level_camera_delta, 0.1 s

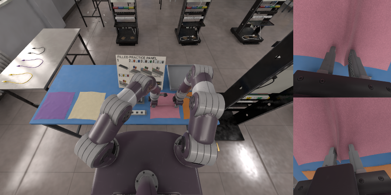R 255 841 437, 0 100 0, 0 0 100, 31. L 59 841 439, 0 100 1, -1 1 -100, 32. Base. Camera 854, 0 85 52, 100 0 0

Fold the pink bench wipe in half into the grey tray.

R500501500500500500494 L501501501500500500493 B500500500
